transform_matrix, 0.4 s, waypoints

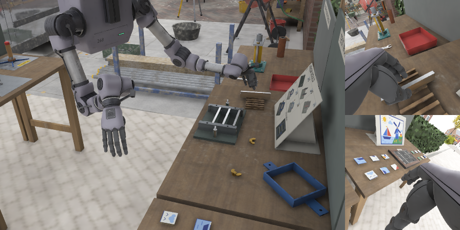R 499 -330 212, 14 2 -99, 73 -68 9, 96, tips 15 -12 123, 26 105 124, 5 106 125, -16 106 122, -40 102 103. L 508 623 91, 33 14 -93, 40 -92 1, 24, tips 15 -27 124, 22 -66 125, 5 -66 125, -12 -66 122, -32 -67 109. Base. Camera 1292 -936 890, -58 64 -50, 75 66 -3
right matrix: 0.668 0.730 0.142 0.499 0.735 -0.678 0.024 -0.330 0.113 0.088 -0.990 0.212; gripper: 0.096; thumb: 0.015 -0.012 0.123; index: 0.026 0.105 0.124; middle: 0.005 0.106 0.125; ring: -0.016 0.106 0.122; little: -0.040 0.102 0.103
left matrix: 0.856 0.398 0.330 0.508 0.373 -0.918 0.138 0.623 0.358 0.005 -0.934 0.091; gripper: 0.024; thumb: 0.015 -0.027 0.124; index: 0.022 -0.066 0.125; middle: 0.005 -0.066 0.125; ring: -0.012 -0.066 0.122; little: -0.032 -0.067 0.109
base: 0.000 0.000 0.000

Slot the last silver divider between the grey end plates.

right matrix: 0.668 0.730 0.141 0.499 0.735 -0.678 0.024 -0.330 0.113 0.088 -0.990 0.213
left matrix: 0.821 0.473 0.318 0.509 0.444 -0.881 0.164 0.640 0.358 0.006 -0.934 0.089; gripper: 0.025; index: 0.022 -0.065 0.125; middle: 0.005 -0.067 0.125; little: -0.032 -0.066 0.109
base: 0.001 -0.001 -0.001
